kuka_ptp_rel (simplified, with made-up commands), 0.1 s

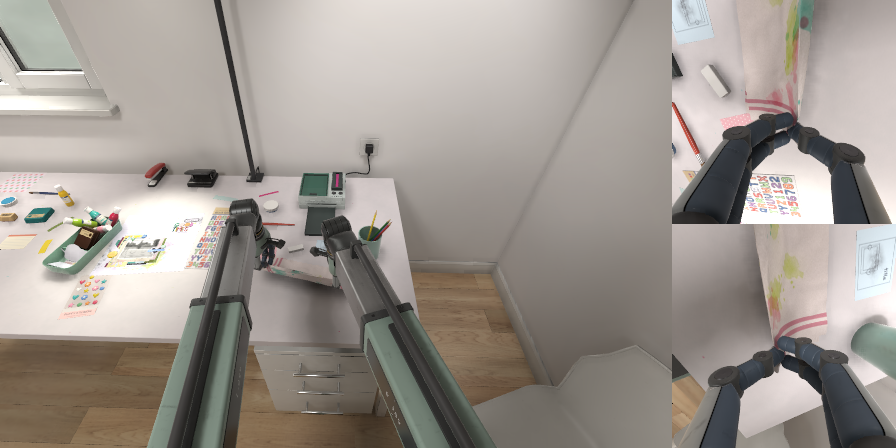R joints -19 86 148 -7 -76 36, 631 4 823, 19 -5 -98, 94 -26 20, 0, tips 0 -7 143, 12 1 145, -12 4 144. L joints 8 86 184 5 -75 -23, 694 239 823, 19 -5 -98, -95 25 -20, 0, tips 0 12 143, 12 2 144, -12 0 145. Torso joints 597. Camera 44 3 1574, 74 2 -67, 3 -100 0

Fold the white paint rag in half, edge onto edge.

R: PTP_REL {A1 -1.26, A2 -1.30, A3 -12.6, A4 -0.69, A5 1.26, A6 1.61}
L: PTP_REL {A1 0.87, A2 -1.27, A3 -15.1, A4 0.63, A5 1.59, A6 -1.12}
